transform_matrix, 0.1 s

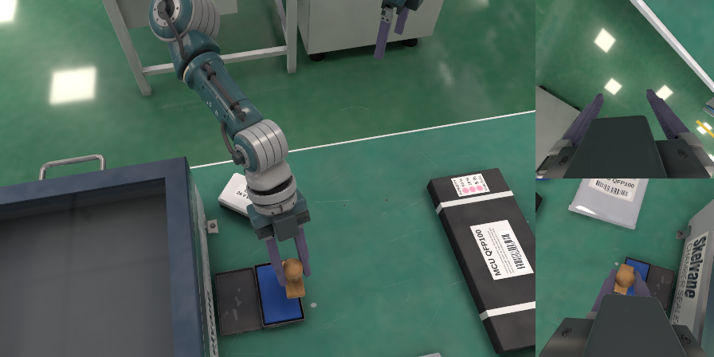R 352 -534 91, 42 -27 -87, -55 -83 0, 29. L 241 -4 112, 0 0 -100, 0 -100 0, 80. Camera 473 -721 753, -33 39 -86, 81 58 -5
right matrix: 0.722 -0.553 0.416 0.352 -0.480 -0.833 -0.274 -0.534 0.498 -0.002 -0.867 0.091; gripper: 0.029
left matrix: 1.000 0.001 0.000 0.241 0.001 -1.000 -0.001 -0.004 0.000 0.001 -1.000 0.112; gripper: 0.080

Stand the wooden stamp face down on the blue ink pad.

right matrix: 0.713 -0.571 0.408 0.341 -0.493 -0.821 -0.287 -0.555 0.499 0.004 -0.867 0.087; gripper: 0.000
left matrix: 1.000 0.001 0.000 0.241 0.001 -1.000 0.000 -0.004 0.000 0.000 -1.000 0.112
